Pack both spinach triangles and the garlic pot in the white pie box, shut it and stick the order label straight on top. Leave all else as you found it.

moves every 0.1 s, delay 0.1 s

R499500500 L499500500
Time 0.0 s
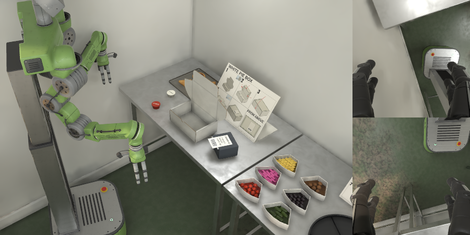C541 R451846557500600500468500595126t518426647i518574647m482574647r482426647e383805585 L386840743500600500532500405126t518574647i518426647m482426647r482574647e352804679

hold
Re502505499
hold
hold
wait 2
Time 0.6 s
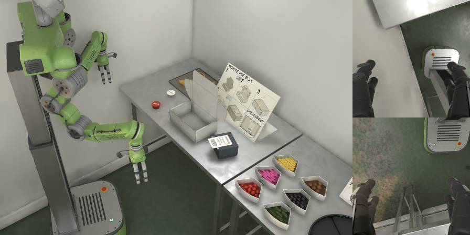C541 R451846557500600500468500595126t518426647i518574647m482574647r482426647e383806585 L386840743500600500532500405126t518574647i518426647m482426647r482574647e353804679

hold
B501500500
B505501499
B513503498
L501500500 B522506497
B531508495
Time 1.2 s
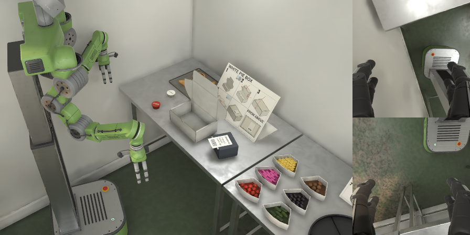C541 R452846558500600501469500595126t518426647i518574647m482574647r482426647e385806586 L388840744500600500531500405126t518574647i518426647m482426647r482574647e355804680

B538509494
B545511493
R502500501 B550512493
B555513492
B558514491
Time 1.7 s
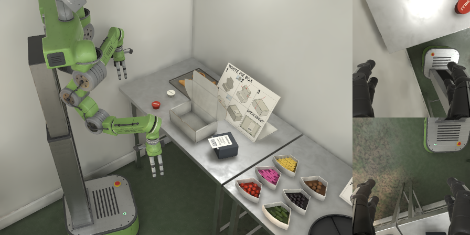C541 R471846568500600500471500596126t518426647i518574647m482574647r482426647e402806597 L411840756500600500529500404126t518574647i518426647m482426647r482574647e374804692

B560515490
B561515490
B561515491
B560514491
B558514491
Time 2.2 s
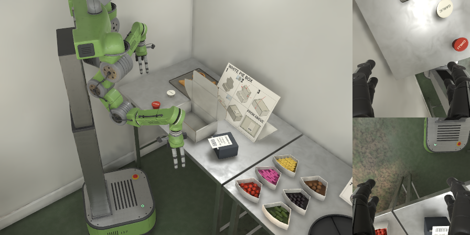C541 R497846581500600500474500597126t518426647i518574647m482574647r482426647e429806612 L444841772500600500526500403126t518574647i518426647m482426647r482574647e404804708

B555513492
B549512493
B543510494
B536509494
B529507495
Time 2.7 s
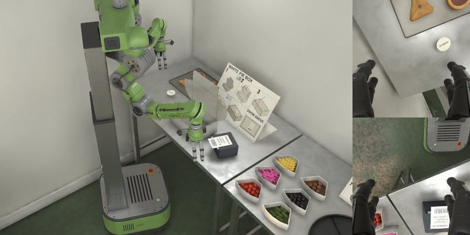C541 R520846592500600500477500597126t518426647i518574647m482574647r482426647e453806625 L472841783500600500523500403126t518574647i518426647m482426647r482574647e430804721

B521505497
B513503498
hold
hold
hold
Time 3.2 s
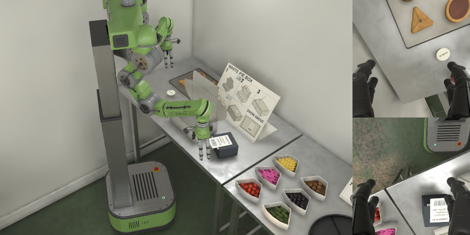C541 R526846594500600500478500597126t518426647i518574647m482574647r482426647e461806629 L480841786500600500522500402126t518574647i518426647m482426647r482574647e440804725

hold
hold
hold
L502503500499505500500
L503505499499509500500
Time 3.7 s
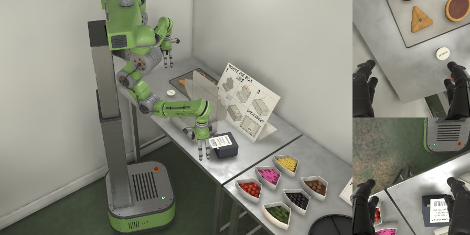C541 R526846594500600500478500597126t518426647i518574647m482574647r482426647e461806629 L479841786500600500522500402126t518574647i518426647m482426647r482574647e440804725

L501504499500507500500
L500501499500503500500e501505502
L501502499500505500500t500495500i500505500m500505500r500495500e502505503
L504508499499514501500t500490500i500510500m500510500r500490500e502502503
L507514497497523501500t500488500i500512500m500512500r500488500
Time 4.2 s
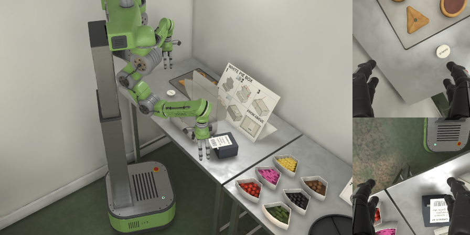C541 R526846594500600500478500597126t518426647i518574647m482574647r482426647e461806629 L481843786499600499508499400125t518571647i518429647m482429647r482571647e441806726

L509518496497529500500t500490500i500511500m500511500r500489500
L509519495497531500500t500493500i500511500m500511500r500489500
L509519493498532500500t500495500i500511500m500511500r500489500
L508518491498532499500t500495500i500511500m500511500r500489500
L506518490499532499500t500494500i500504500m500504500r500496500
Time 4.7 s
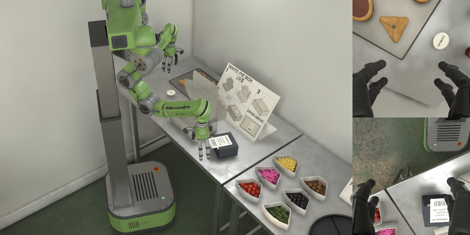C541 R526846594500600500478500597126t518426647i518574647m482574647r482426647e461806629 L486853783496600495456494410093t518556647i518448647m482448647r482552647e441807727

L505517489499531499500t500493500i500504500m500504500r500496500
L506518488499532499500t500501500i500504500m500504500r500496500
L506518487498532499500t500492500i500519498m500519498r500481498e496500495
L505518487498532499500t500499500i500501500m500501500r500499500e496499496
L505518487498531499500t500496500i500496500m500496500r500504500
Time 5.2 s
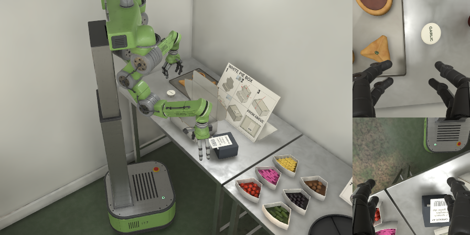C541 R526846594500600500478500597126t518426647i518574647m482574647r482426647e461806629 L489862777494600495414493450071t518548647i518461646m482461646r482539646e440809725

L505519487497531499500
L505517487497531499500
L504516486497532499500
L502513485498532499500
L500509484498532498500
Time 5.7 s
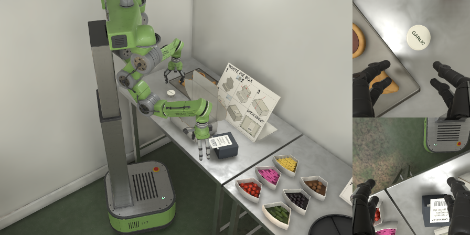C541 R526846594500600500478500597126t518426647i518574647m482574647r482426647e461806629 L492872770492599494401492507077t518547647i518454647m482454647r482546647e438810724

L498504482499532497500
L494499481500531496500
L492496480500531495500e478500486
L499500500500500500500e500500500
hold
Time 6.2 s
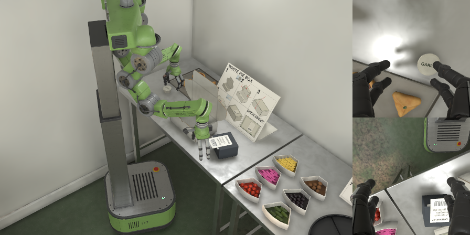C541 R526846594500600500478500597126t518426647i518574647m482574647r482426647e461806629 L490873760495600497418498557077t518547647i518454647m482454647r482546647e431809718

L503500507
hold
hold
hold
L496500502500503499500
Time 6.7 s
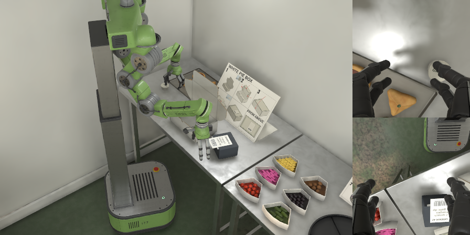C541 R526846594500600500478500597126t518426647i518574647m482574647r482426647e461806629 L491873763493600496411496546077t518547647i518454647m482454647r482546647e433809720

L493501505500506499500
L488502510501511498500
L483503514501515497500
Re500499500 L479505515501518497500e494504489
L499500500500500500500e500501500
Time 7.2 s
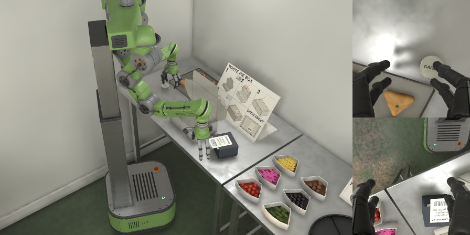C541 R526846594500600500478500597126t518426647i518574647m482574647r482426647e461806629 L485874768496600498421499561077t518547647i518454647m482454647r482546647e431809718

Le502499505
hold
hold
L500499500
hold
L498500501500502500500
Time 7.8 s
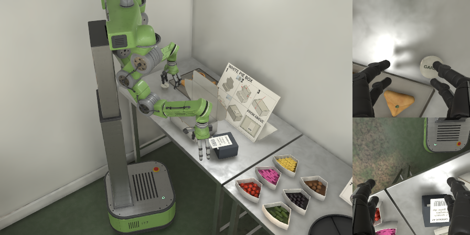C541 R526846594500600500478500597126t518426647i518574647m482574647r482426647e461805629 L486874767496600497419498559077t518547647i518454647m482454647r482546647e431809718

L495501504499504500500
L490501508498508501500
L486502512498513501500
L484504514498516501500e505502501
L483506514497516502500e506502502
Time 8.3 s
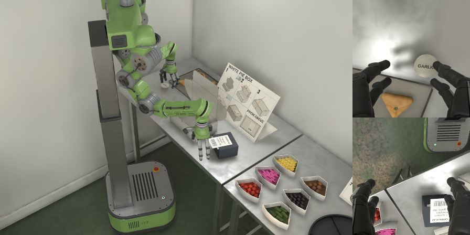C541 R526846594500600500478500597126t518426647i518574647m482574647r482426647e461805629 L483875770495600496427499568077t518547647i518454647m482454647r482546647e433809718

L486511510498512502500e505502503
L492517504499507501500e502503501
Re500500500 L496520501e500506500
L497517500
L498512499
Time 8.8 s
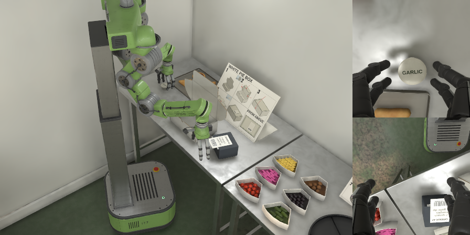C541 R526846594500600500478500597126t518426647i518574647m482574647r482426647e461806629 L477882774492599494440500580077t518547647i518454647m482454647r482546647e435810719

hold
hold
Li500501500m500501500r500499500
Lt500495500i500505500m500505500r500495500
hold
Li500505500m500505500r500495500
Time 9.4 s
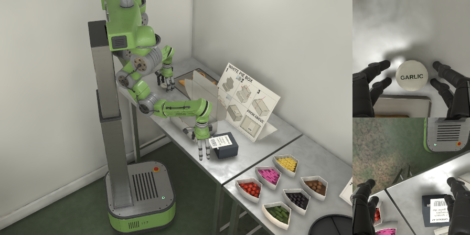C541 R526846594500600500478500597126t518426647i518574647m482574647r482426647e461806629 L477885774492599494440500580075t518546647i518455647m482455647r482545647e435811718

Lt500496499i500505500m500505500r500495500
Lt500496499i500505500m500505500r500495500
Lt500495500i500505500m500505500r500495500
Lt500495500i500505500m500505500r500495500
Lt500495500i500505500m500505500r500495500
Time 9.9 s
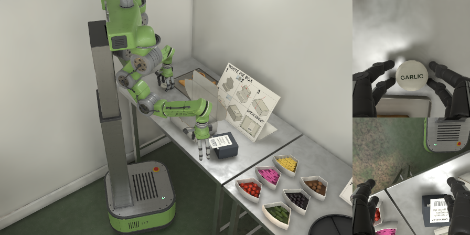C541 R526846594500600500478500597126t518426647i518574647m482574647r482426647e461806629 L477885774492599494440500580060t518538646i518462647m482462647r482538647e434811718

Lt500495500i500505500m500505500r500495500
Lt500495500i500505500m500505500r500495500
Lt500495500i500505500m500505500r500495500
Lt500495500i500505500m500505500r500495500
Lt500495500i500505500m500505500r500495500
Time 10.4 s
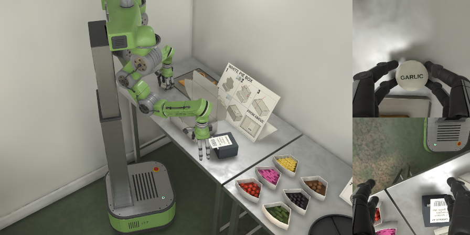C541 R526846594500600500478500597126t518426647i518574647m482574647r482426647e461806629 L477885774492599494440500580045t518530646i518469647m482469647r482531647e434811718

Lt500495500i500505500m500505500r500495500
Lt500501500i500501500m500505500r500495500
Lt500501500m500501500r500495500
Lt500497499i500504499m500503499r500497499
Lt500493499i500509498m500508498r500492498
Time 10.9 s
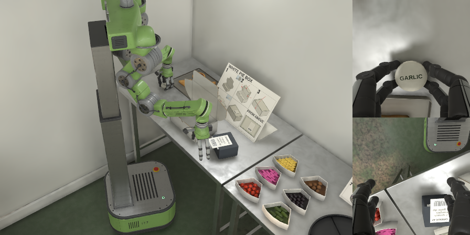C541 R526846594500600500478500597126t518426647i518574647m482574647r482426647e461806629 L477885774492599494440500580040t518528647i518472647m482474647r482525647e434811718

Lt500494499i500508498m500507498r500494498
Lt500496499
hold
hold
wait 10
Re500499500 Le500505499
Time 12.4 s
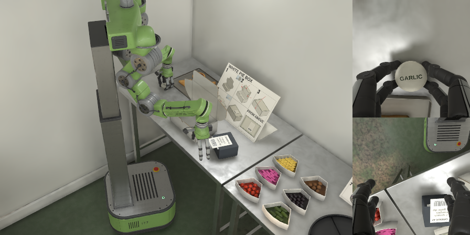C541 R526846594500600500478500597126t518426647i518574647m482574647r482426647e461806629 L477885774492599494440500580036t518526646i518474646m482475646r482524647e434811718

hold
Rt500505500i500495500m500495500r500505500
Rt500510500i500490500m500490500r500510500
Rt500511500i500489500m500489500r500511500
Rt500509500i500489500m500489500r500511500
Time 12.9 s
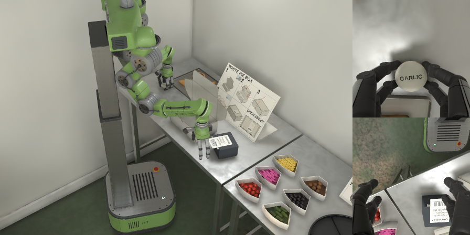C541 R526846594500600500478500597116t518434647i518566647m482566647r482434647e461805629 L477885774492599494440500580036t518526646i518474646m482475646r482524646e434813718

Rt500507500i500489500m500489500r500511500
Rt500506500i500489500m500489500r500511500
Rt500505500i500489500m500489500r500511500
Rt500506500i500489500m500489500r500511500
Rt500507500i500489500m500489500r500511500
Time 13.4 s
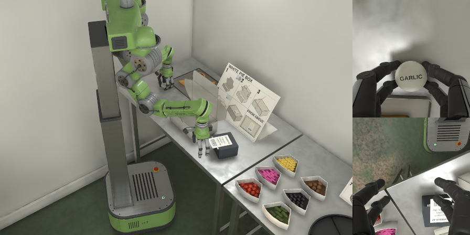C541 R526846594500600500478500597088t518445647i518549647m482549647r482451647e461805629 L477885774492599494440500580036t518526646i518474646m482475646r482524646e434813718

Rt500508500i500489500m500489500r500511500
Rt500509500i500489500m500489500r500511500
Rt500509500i500488500m500488500r500512500
Rt500509500i500488500m500488500r500512500
Rt500510500i500487500m500487500r500513500
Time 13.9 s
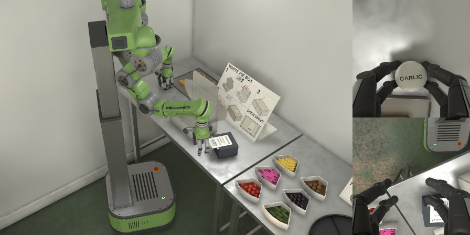C541 R526846594500600500478500597061t518457647i518534647m482534647r482466647e461805629 L477885774492599494440500580036t518526646i518474646m482475646r482524646e434813718

Rt500512499i500494499m500494499r500506499
R511503494500497500500t500512499i500494499m500494499r500506499 L501495501499500501500
R528509485500491500500t500512500i500496500m500496500r500504500e511500494 L504488502497500504500e508505510
R536510485500484500500t500503500i500493499m500493499r500507499 L510483496497500506500
R534508492500479500500t500512496i500478492m500478492r500522492 L515482485498500508500
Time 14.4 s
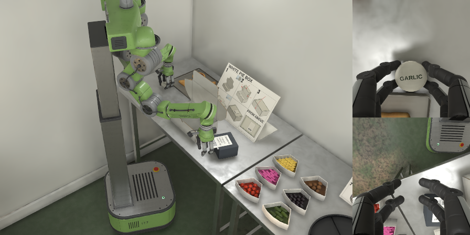C541 R533849590500600500469500595029t518476647i518521647m482521647r482479647e466805627 L478882774488599492440500580036t518526646i518474646m482475646r482524647e436813720

R524503499500479500500t500504500i500500501m500500501r500500501 L519483471499500509500t500496499i500506499
R511501504500482499500t500509498i500492497m500492497r500508497 L522486460500499510500t500495499i500507499r500493499
R504498507500482499500t500498502i500511503m500511503r500489503 L520486453500499509500i500508498m500507498r500493498
R502498509500480499500 L515485450500499507500t500494499i500509498m500508498r500492498
R504498510500479499500 L504483449501499503500
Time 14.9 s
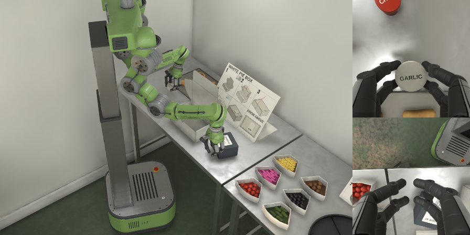C541 R542850591499600500438499578015t518483646i518514645m482514645r482486645e474803623 L488873755472596491440490579036t519526646i518474647m482475646r482524647e438811724

R505499511500478500500 L492480449502500497500
R505498510500478500500i500501501m500501501r500499501 L484478449503500493500t500494498
R504498510500477499500 L481477449503500491500
R504498510500477499500 L488478450502500491500
R505498511500478500500 L498480449501500492500
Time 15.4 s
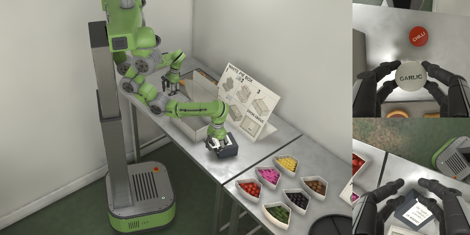C541 R545850596500600500412500547024t518480647i518520647m482520647r482480647e474802624 L483863729480598498439489579035t519525646i518474647m482475646r482524646e421809722

R506498511500478500500 L511484450500500493500
R506499511500478500500e503503501 L522487452498501495500e523501512
R506499510500478500500e503504501 L529490453497501496500e534499502
R506499509500478500500 L533492454498501497500e539501495
R504499509500479500500 L534496455498501497500e541505489
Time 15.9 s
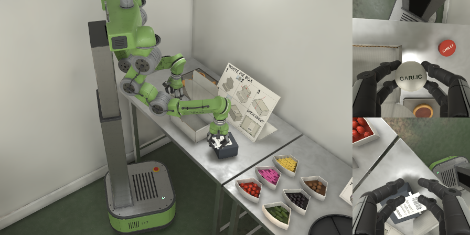C541 R548849602500600500400500508023t518480647i518520647m482520647r482480647e476801624 L493856704490600499440495580035t519525646i518474647m482475646r482524646e426809729

R503498509501481500500 L533499455498500497500e541505484
R502499507501485500500 L532504457498500497500
R501499504500490500500 L530507460498500497500
R501499503500494499500 L526509466499500497500
R500499502500497499500 L520509474
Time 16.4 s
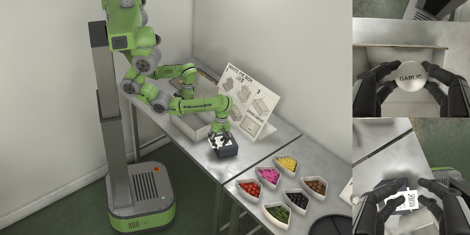C541 R550849605500600500402500480023t518480647i518520647m482520647r482480647e477800625 L509857681494600498440498580035t519525646i518474647m482475646r482524646e447812721

R499499502500498500500 L512507484
L505503495
hold
L499499502499500499500
hold
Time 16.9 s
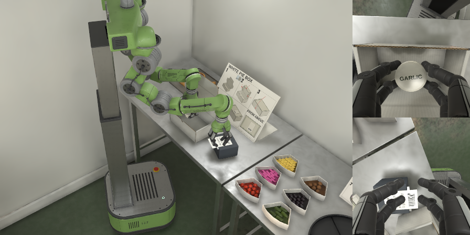C541 R550849606500600500402500478023t518480647i518520647m482520647r482480647e477800625 L514860676495600497440499580035t519525646i518474647m482475646r482524646e453813717

hold
hold
hold
R498499500
R498498501
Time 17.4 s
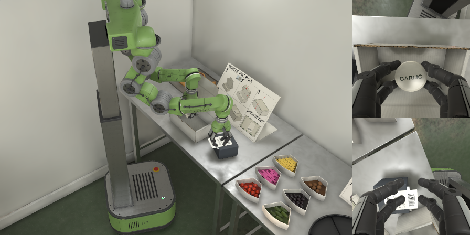C541 R550849606500600500402500478023t518480647i518520647m482520647r482480647e477800625 L514860676496600497440500580035t519525646i518474647m482475646r482524646e452813717

hold
hold
L499501501
L499508500499500501500
L499517499
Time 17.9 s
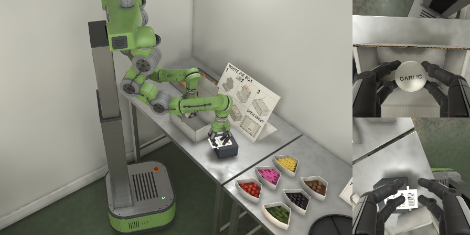C541 R550848606500600500402500478023t518480647i518520647m482520647r482480647e477800625 L514860676496600497440500580035t519525646i518474647m482475646r482524646e452814717

L498527499
L499532500
L498533501
L499530501
L499524500
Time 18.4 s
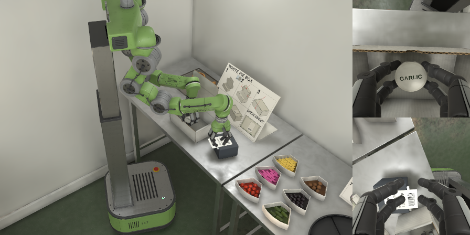C541 R550848606500600500402500478023t518480647i518520647m482520647r482480647e477800625 L514876675494600496440499580035t519525646i518474647m482475646r482524646e452817718

L499516500
L499512500
L499510501t500496499i500507498m500506499r500494499
Lt500499500i500502500m500502500r500498500
Lt500501500i500499500m500499500r500501500
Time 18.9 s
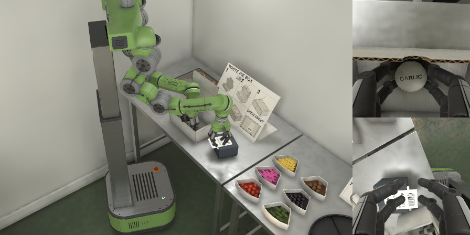C541 R550848606500600500402500478023t518480647i518520647m482520647r482480647e477800625 L514884675495600496440500580035t519525646i518474647m482475647r482524647e452819718

L499500501t500501500i500499500m500499500r500501500
Lt500502500i500498500m500498500r500502500
Lt500502500i500498500m500498500r500502500
Lt500506500i500494500m500494500r500507500
Lt500509500i500491500m500491500r500510500
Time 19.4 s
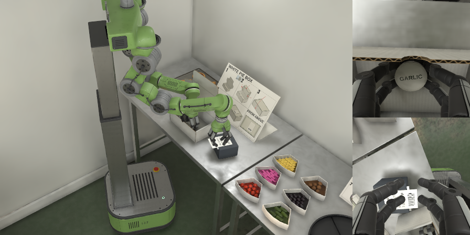C541 R550848606500600500402500478023t518480647i518520647m482520647r482480647e477800625 L514884675495600496440500580042t519528646i518471647m482472647r482527647e451819718

Li500493500
Lm500495500
hold
hold
Lr500501500
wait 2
L499489501
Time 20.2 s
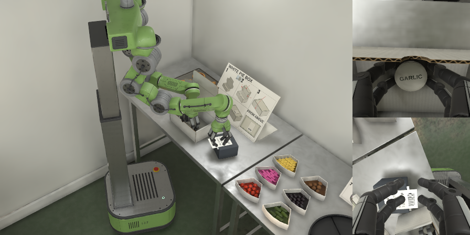C541 R550848606500600500402500478023t518480647i518520647m482520647r482480647e477800625 L514884675495600496440500580057t519537646i518463647m482464647r482537647e451819718

L500476501
L501463502
L501458502
L501471501
L500489501
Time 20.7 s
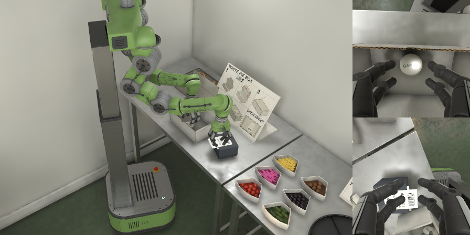C541 R550848606500600500402500478023t518480647i518520647m482520647r482480647e477800625 L515869676495600496440501580057t519537646i518463647m482464647r482537647e452817718

Re500499500 L499498502500501501500t500502500i500498500m500498500r500502500e502504499
L494490509t500507500i500493500m500493500r500507500
L487479518501502500500t500512500i500487500m500487500r500513500
L478476531502504499500t500511500
L470480541503505499500
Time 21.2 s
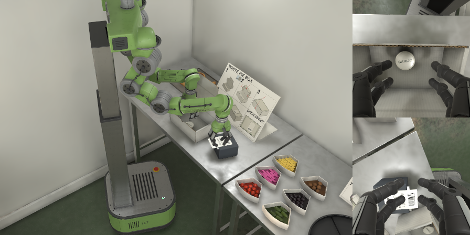C541 R550848606500600500402500478023t518480647i518520647m482520647r482480647e477800625 L512862681495600496442500581075t519546647i518455647m482455647r482545647e450817719

L467486548503506500500
L467490551503507501500
L469495552502508503500
L471500553501509504500
L474504555501509504500
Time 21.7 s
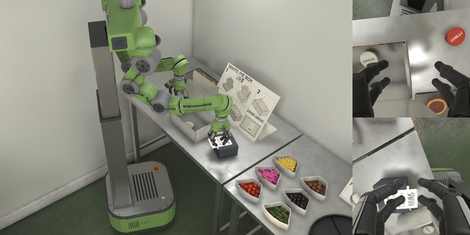C541 R550848606500600500402500478023t518480647i518520647m482520647r482480647e477800625 L495857706493600499452497588084t519550647i518450647m482451647r482550647e430812728

L477507556501509504500
L484509557501510506500
L493512558500510507500
L505514557501509507500
L516515556502508507500
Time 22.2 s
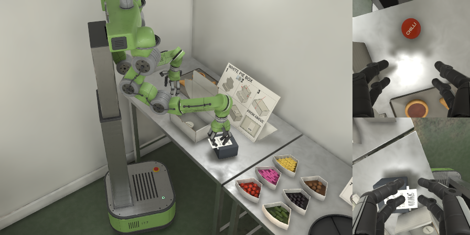C541 R550848606500600500402500478023t518480647i518520647m482520647r482480647e477800625 L488861735484599500468495595084t519550647i518450647m482451647r482550647e421807722

L524515554502507505500
L529514553501506503500
L529513552501506499500
L527511552500506495500
L524510552499506490500
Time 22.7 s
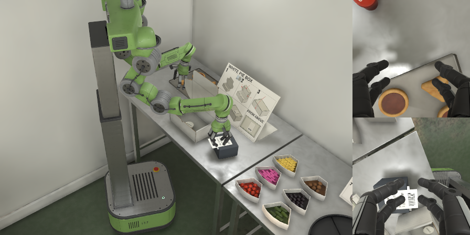C541 R550848606500600500402500478023t518480647i518520647m482520647r482480647e477800625 L501869763479598502480493598084t519550647i518450647m482451647r482550647e443809727

L521509552498505486500
L517512544499504486500
L513515534500503489500
L508518520500502493500
L503518508
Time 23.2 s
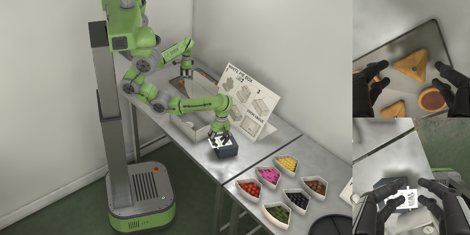C541 R550848606500600500402500478023t518480647i518520647m482520647r482480647e477800625 L511875785498600500486500599084t519550647i518450647m482451647r482550647e453813735

R499500499 L500512500
L499504499
hold
hold
hold
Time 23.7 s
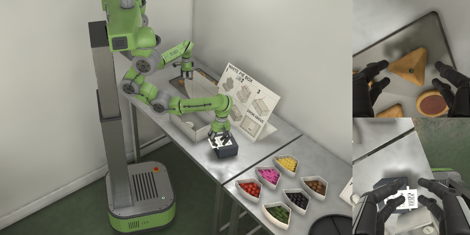C541 R550848606500600500402500478023t518480647i518520647m482520647r482480647e477800625 L511880786500600500487500599084t519550647i518450647m482451647r482550647e453814736

L500501499
L499504498
L498505498
L498505498500499499500
L499505498
